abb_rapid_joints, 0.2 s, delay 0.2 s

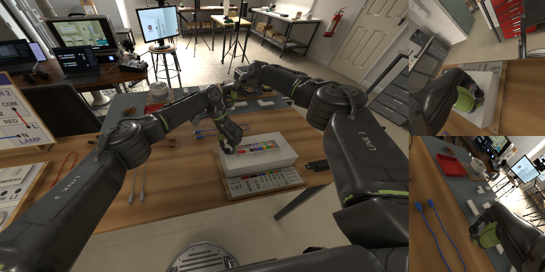R joints 93 28 -103 43 116 -49 -26, 700 -233 136, 0 0 -100, 83 55 0, 10, tips 15 29 124, 15 63 125, 7 45 63, -10 43 56, -22 42 51. L joints 80 -13 -82 43 113 -84 -84, 443 -162 99, 1 0 -100, 73 68 0, 9, tips 16 -30 124, 15 -64 125, 6 -45 62, -10 -43 56, -22 -41 51. Torso joints 443. Camera 104 -15 562, 68 -11 -73, -16 -99 0
T_ROB_R: MoveAbsJ [93.0,28.3,-103.5,43.0,116.3,-49.2,-26.5], vmax, fine, tool0;
T_ROB_R: g_MoveTo 10.2;
T_ROB_R: Set_thumb [15.1,28.7,124.4];
T_ROB_R: Set_index [15.2,62.7,125.1];
T_ROB_R: Set_middle [6.8,45.0,62.7];
T_ROB_R: Set_ring [-10.4,43.2,55.8];
T_ROB_R: Set_little [-21.9,41.6,51.3];
T_ROB_L: MoveAbsJ [80.4,-12.7,-82.3,43.1,112.8,-84.4,-83.9], vmax, fine, tool0;
T_ROB_L: g_MoveTo 9.4;
T_ROB_L: Set_thumb [16.0,-30.1,123.9];
T_ROB_L: Set_index [14.9,-64.0,125.4];
T_ROB_L: Set_middle [6.4,-45.0,62.1];
T_ROB_L: Set_ring [-9.9,-43.2,55.6];
T_ROB_L: Set_little [-21.8,-41.5,50.7];
Set_torso [442.9];

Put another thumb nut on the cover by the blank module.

T_ROB_R: MoveAbsJ [91.5,39.1,-93.7,51.0,123.5,-66.5,-58.7], vmax, fine, tool0;
T_ROB_R: g_MoveTo 0.0;
T_ROB_R: Set_thumb [17.2,52.6,116.5];
T_ROB_R: Set_index [19.1,40.1,116.5];
T_ROB_R: Set_middle [6.8,45.0,62.6];
T_ROB_R: Set_ring [-10.7,43.6,55.5];
T_ROB_R: Set_little [-21.5,41.5,51.4];
T_ROB_L: MoveAbsJ [80.4,-12.1,-82.3,44.0,112.8,-84.4,-83.5], vmax, fine, tool0;
T_ROB_L: g_MoveTo 0.0;
T_ROB_L: Set_thumb [21.8,-53.1,115.0];
T_ROB_L: Set_index [20.0,-39.0,115.4];
T_ROB_L: Set_middle [6.4,-45.1,62.2];
T_ROB_L: Set_ring [-10.0,-43.5,55.4];
T_ROB_L: Set_little [-21.0,-40.6,51.3];
